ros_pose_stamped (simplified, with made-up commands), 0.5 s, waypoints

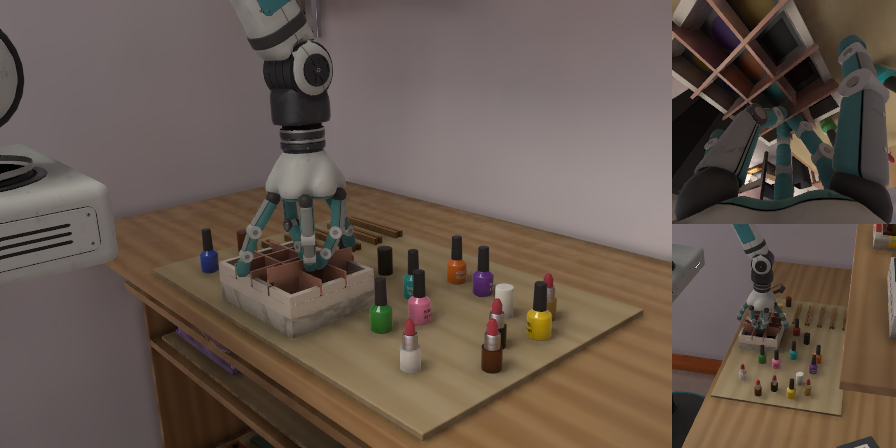R 453 -4 949, -2 -4 -100, 1 -100 4, 2, tips 0 -7 146, 90 -29 146, 6 7 148, -6 8 147, -89 -29 145. Base. Camera -30 -739 1270, 56 78 -30, 80 -60 -5
pose: {position: {x: 0.4528, y: -0.0042, z: 0.9494}, orientation: {x: 1.000, y: 0.007, z: -0.011, w: 0.020}}
gripper: {position: 0.0019}
thumb: {thumb_x: 0.0000, thumb_y: -0.0073, thumb_z: 0.1459}
index: {index_x: 0.0895, index_y: -0.0290, index_z: 0.1455}
middle: {middle_x: 0.0063, middle_y: 0.0073, middle_z: 0.1480}
ring: {ring_x: -0.0063, ring_y: 0.0077, ring_z: 0.1473}
little: {little_x: -0.0893, little_y: -0.0291, little_z: 0.1452}
base: {forward: 0.0000, left: 0.0000, turn_left: 0.000}

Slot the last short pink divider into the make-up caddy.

pose: {position: {x: 0.4521, y: -0.0010, z: 0.9471}, orientation: {x: 1.000, y: 0.007, z: -0.011, w: 0.020}}
gripper: {position: 0.0000}
thumb: {thumb_x: 0.0000, thumb_y: -0.0016, thumb_z: 0.1430}
index: {index_x: 0.0894, index_y: -0.0291, index_z: 0.1456}
middle: {middle_x: 0.0010, middle_y: 0.0012, middle_z: 0.1439}
ring: {ring_x: -0.0008, ring_y: 0.0026, ring_z: 0.1423}
little: {little_x: -0.0890, little_y: -0.0291, little_z: 0.1453}
base: {forward: -0.0002, left: -0.0002, turn_left: 0.000}
